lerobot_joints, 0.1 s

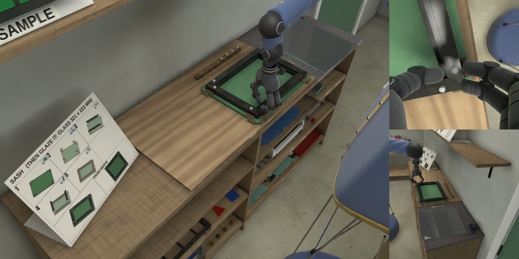R joints 91 53 -113 128 -72 -14 10, 545 -282 71, 0 0 -100, -89 47 -1, 25, tips 0 -27 163, 15 21 160, -15 21 160. Torso joints 826. Base. Camera 162 823 1124, 37 -58 -73, -84 -54 0
{"j1.pos": 90.6, "j2.pos": 53.4, "j3.pos": -113.4, "j4.pos": 127.9, "j5.pos": -71.7, "j6.pos": -14.1, "j7.pos": 10.0, "grip.pos": 16, "thumb_x.pos": 0.0, "thumb_y.pos": -26.7, "thumb_z.pos": 163.4, "index_x.pos": 15.2, "index_y.pos": 21.0, "index_z.pos": 160.1, "middle_x.pos": -15.2, "middle_y.pos": 20.6, "middle_z.pos": 160.0, "t1.pos": 825.8, "forward.pos": 0.0, "left.pos": 0.0, "turn_left.pos": 0.0}

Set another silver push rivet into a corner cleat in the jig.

{"j1.pos": 92.2, "j2.pos": 54.6, "j3.pos": -113.8, "j4.pos": 122.5, "j5.pos": -70.7, "j6.pos": -11.1, "j7.pos": -1.5, "grip.pos": 14, "thumb_x.pos": 0.0, "thumb_y.pos": -22.7, "thumb_z.pos": 159.4, "index_x.pos": 15.2, "index_y.pos": 21.5, "index_z.pos": 160.0, "middle_x.pos": -15.2, "middle_y.pos": 20.6, "middle_z.pos": 159.9, "t1.pos": 824.0, "forward.pos": 0.0, "left.pos": 0.0, "turn_left.pos": 0.0}
